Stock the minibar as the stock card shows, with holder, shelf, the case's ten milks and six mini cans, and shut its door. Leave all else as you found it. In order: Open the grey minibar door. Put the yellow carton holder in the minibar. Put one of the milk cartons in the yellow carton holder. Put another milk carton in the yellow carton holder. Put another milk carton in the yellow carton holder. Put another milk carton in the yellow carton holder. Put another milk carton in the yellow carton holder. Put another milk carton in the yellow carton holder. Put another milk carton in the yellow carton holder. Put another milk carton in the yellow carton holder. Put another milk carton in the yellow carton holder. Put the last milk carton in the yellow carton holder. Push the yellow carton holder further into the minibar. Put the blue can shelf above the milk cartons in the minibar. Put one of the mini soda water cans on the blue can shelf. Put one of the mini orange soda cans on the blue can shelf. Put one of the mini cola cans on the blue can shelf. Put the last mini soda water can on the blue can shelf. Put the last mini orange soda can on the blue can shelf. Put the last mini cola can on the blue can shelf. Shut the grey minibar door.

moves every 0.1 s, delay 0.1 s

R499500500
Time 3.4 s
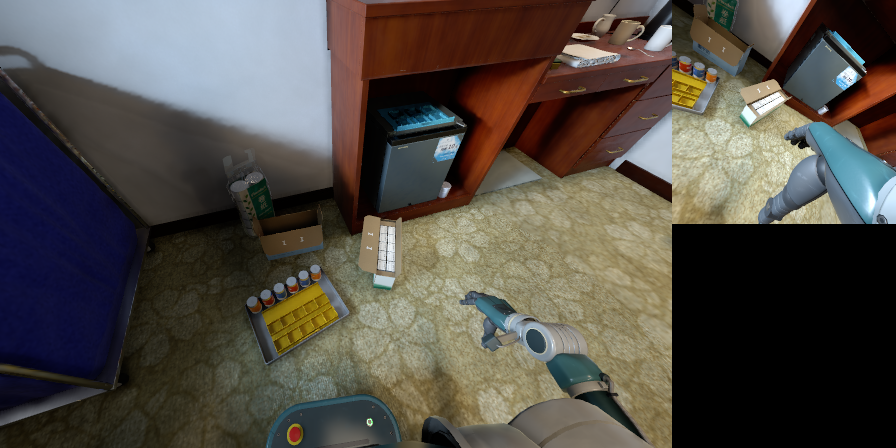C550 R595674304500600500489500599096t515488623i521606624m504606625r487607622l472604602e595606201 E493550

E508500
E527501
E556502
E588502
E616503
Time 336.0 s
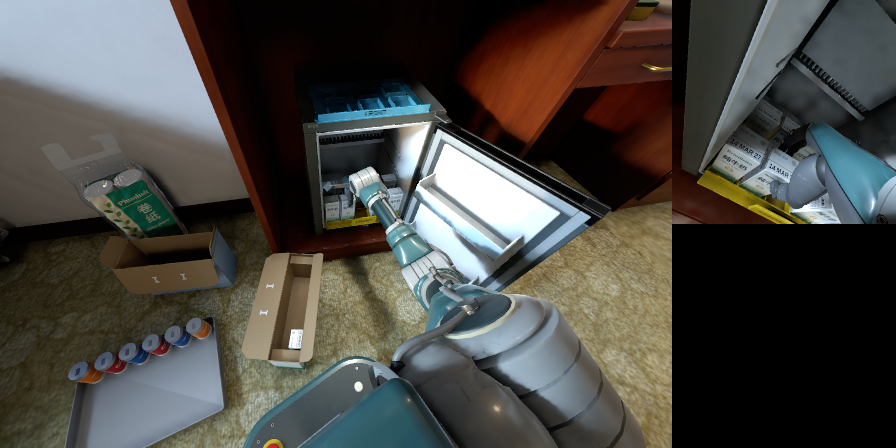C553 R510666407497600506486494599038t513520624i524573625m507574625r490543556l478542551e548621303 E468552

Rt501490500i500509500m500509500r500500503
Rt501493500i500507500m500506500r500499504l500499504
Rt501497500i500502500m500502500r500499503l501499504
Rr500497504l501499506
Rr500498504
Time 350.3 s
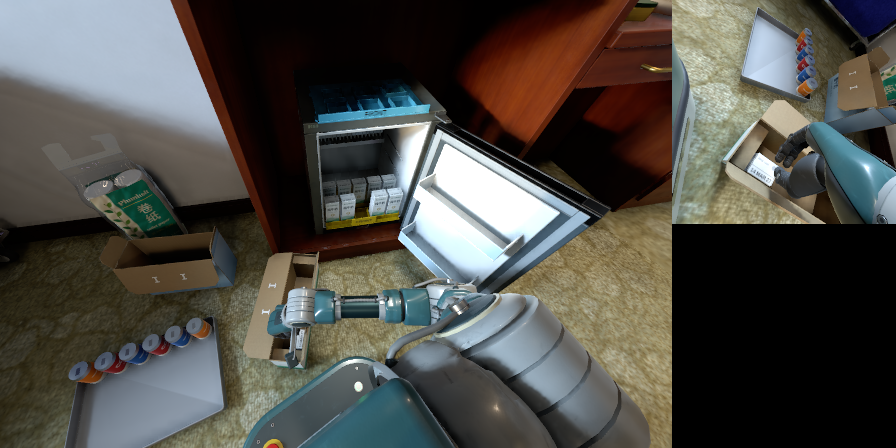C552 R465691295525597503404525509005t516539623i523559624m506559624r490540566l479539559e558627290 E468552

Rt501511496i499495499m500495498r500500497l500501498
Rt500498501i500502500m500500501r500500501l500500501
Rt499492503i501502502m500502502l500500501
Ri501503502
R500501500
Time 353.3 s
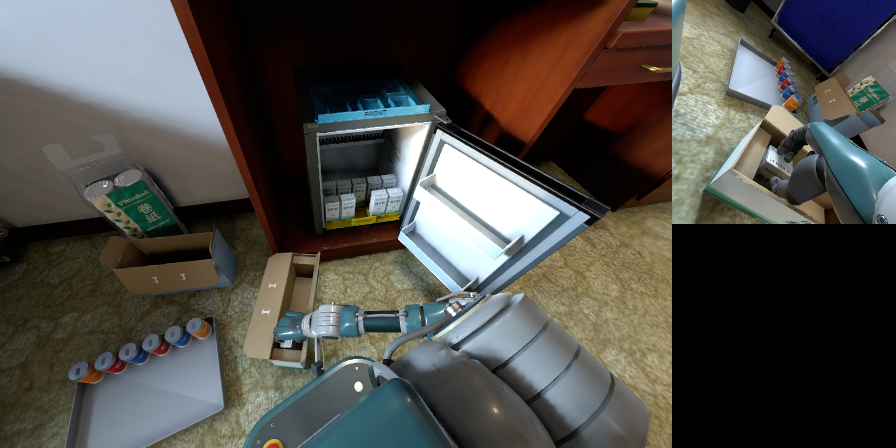C552 R463701294486599506402486510031t515525625i524572626m506569625r490540566l479539560e569625282 E468552

R499500500500500502500i500500499m500502500
R497501500500500498500t500493500i500503500m500504500
R497502500500500496500t500493500i500503500
R497503500499500491500t500493499
R497505500499500484500t500494500i500502500
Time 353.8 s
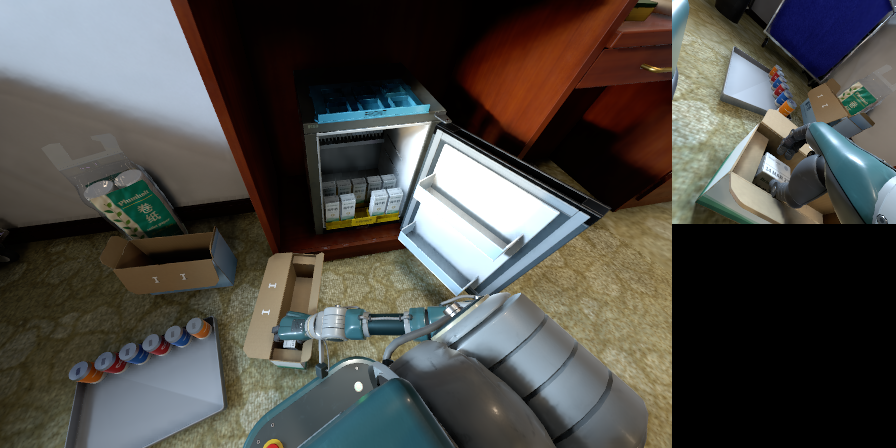C552 R462701295482598507402481511039t515520624i524574625m506574625r490540566l479539560e569625281 E468552

R497505500499499482500
R498505500499499482500t500498500i500497500m500497500
R498504500499500489500t500501500i500495500m500496500
Rm500499500
Ri500495500m500502500
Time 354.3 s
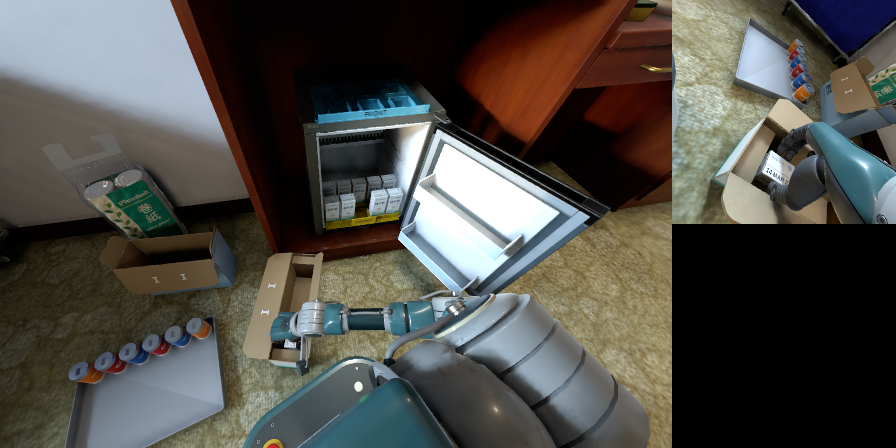C552 R462703295508600504401508510038t515518624i524573625m506570625r490540566l479539560e560628285 E468552

Ri500498500m500501500
Rt501515498i499494499m500494499r500500498l500500499
Rt502529492i498488496m499487495r500500497l500500497
R500502500t504540486i498483494m499482492l501500497
R500501500500500499500r500500497
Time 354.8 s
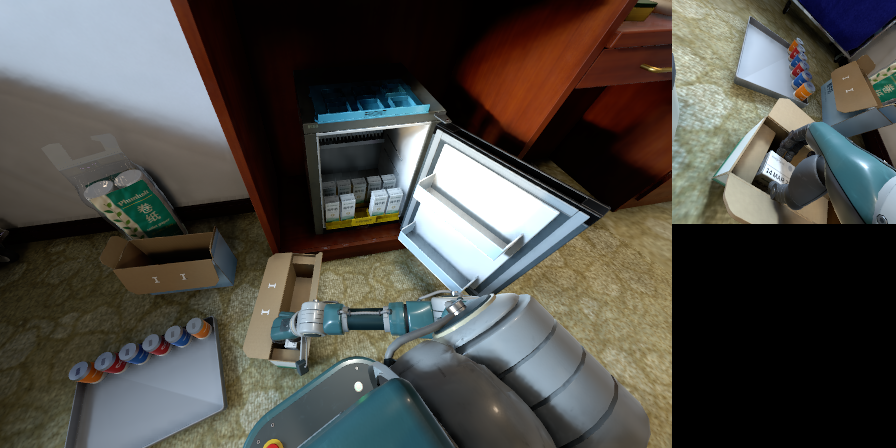C552 R462703294509600504401508511034t515519624i524568625m506568625r491540565l479539559e560628285 E468552

Rt504539486i498482495m499481493r500500497l501501497
R499501500
Rr499500497
Rr499500497l500500498
Rt503537487i498484495m500483493l500500498
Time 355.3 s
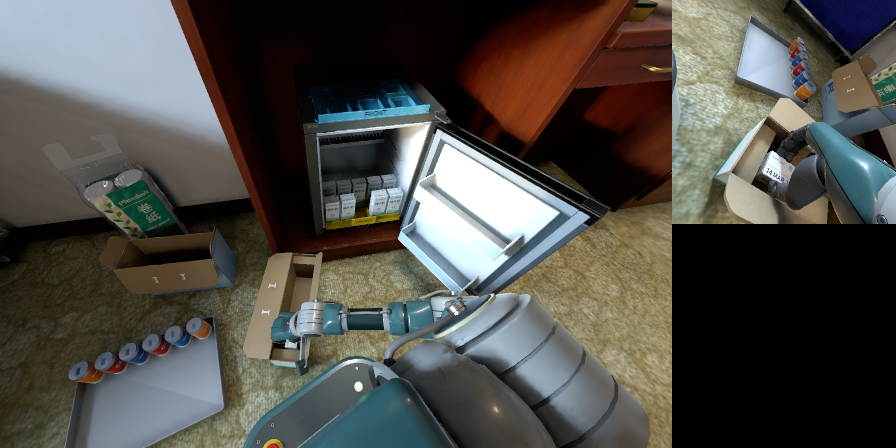C552 R462703294510599504401509510033t515520624i524568625m506568625r490540561l479540555e560628285 E468552

R499499500500500501500t503534489i498485496m500484494r500501497l500500498
R500487500501500508500t503533490i498486496m500485494l500501498
R500476500501500515500t502531490i498487496
R501480500501500511500t502530491i499487496m499486494r500501499
R500491500t502529492m499486495r500501499l500501499
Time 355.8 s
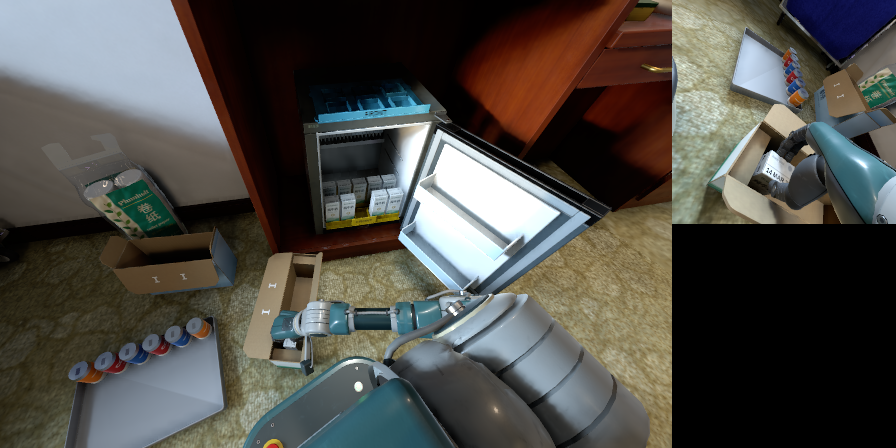C553 R462698294498600505401498510033t515520624i523568625m506568625r490541557l479541552e565626284 E468552

Ri499488497
Rr500501499
hold
hold
hold
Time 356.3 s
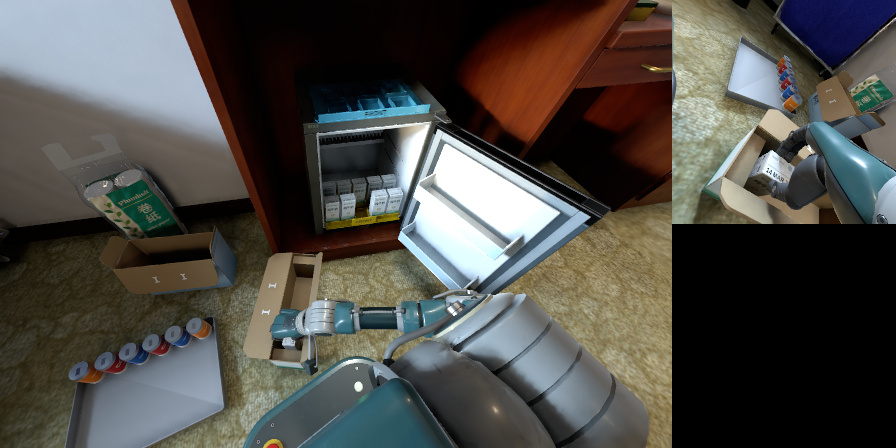C552 R462696295495600506401495510033t515520624i524568625m506568625r490542556l478542551e566626284 E468552

R500500500
hold
hold
hold
R500471500500500501500
R500442500
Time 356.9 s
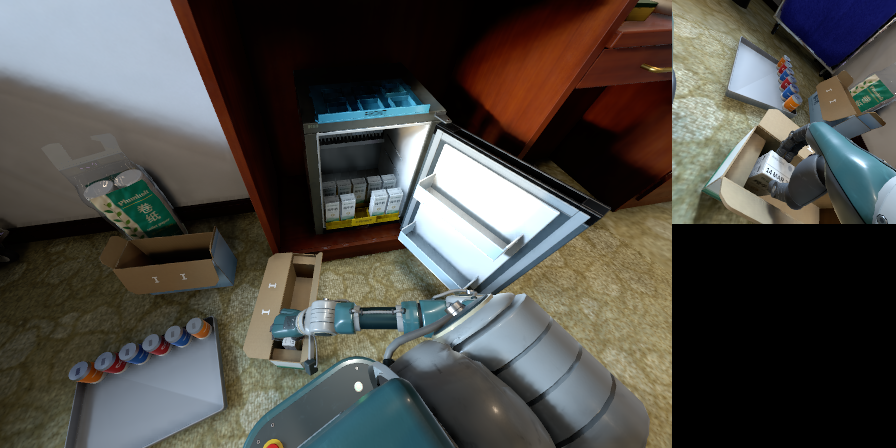C553 R462696294495600505401495510033t515520624i524568625m506568625r490542556l478542551e566626284 E468552

R500431499501500501500
R501432499501500501500e509486517
R501432500t501529491i499487496m500485494r499501500e505485520
R503437505500502501500e503486519
R512457523500509501500
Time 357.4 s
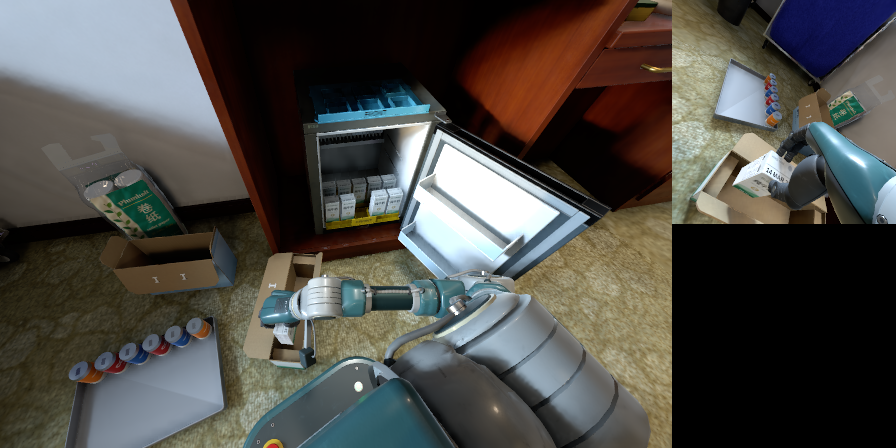C553 R462659295492599507401492511033t515520624i524568625m506568626r490543556l478542551e572619292 E468552

R523479542500517500500t501530491i498487496
R530491553500522500500t501531490m499484493
R532495557500524500500
R535496558501524499500
R537496558501524499500t502532490i498486496
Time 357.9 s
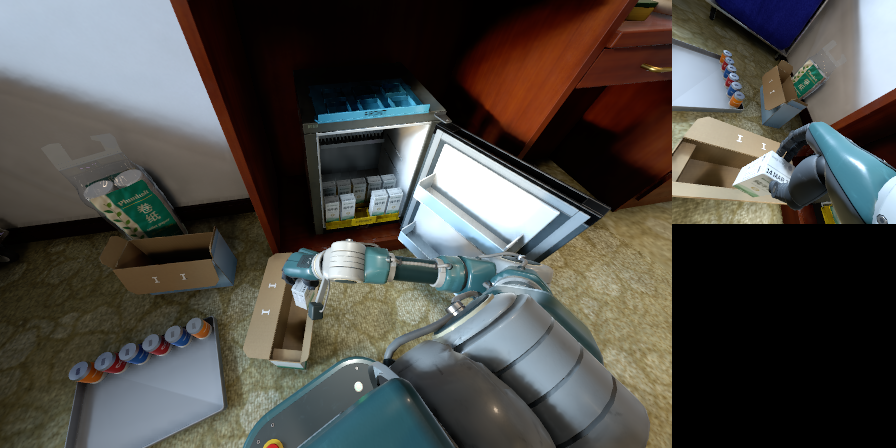C553 R476650320494599509411491545033t515520624i524568625m507568625r490543556l478542551e582608295 E468552

R539495555501525499500
R540495551500526500500
R543496547500527500500
R546496544501528499500
R550496545501528499500
